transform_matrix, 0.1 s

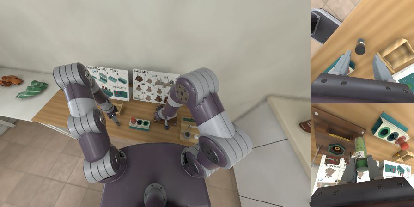R 378 -42 190, 45 19 -87, -40 92 -1, 29. L 397 296 129, 0 0 -100, 91 42 0, 56. Base. Camera 14 -2 854, 57 -2 -82, -4 -100 0
right matrix: -0.797 -0.400 0.452 0.378 -0.351 0.917 0.192 -0.042 -0.491 -0.006 -0.871 0.190; gripper: 0.029
left matrix: -0.418 0.908 0.003 0.397 0.908 0.418 0.000 0.296 -0.002 0.003 -1.000 0.129; gripper: 0.056
base: 0.000 0.000 0.000

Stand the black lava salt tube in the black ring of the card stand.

right matrix: -0.737 -0.531 0.418 0.371 -0.461 0.848 0.264 0.014 -0.494 0.002 -0.869 0.179; gripper: 0.015
left matrix: -0.419 0.908 0.005 0.397 0.908 0.419 -0.001 0.296 -0.003 0.004 -1.000 0.129
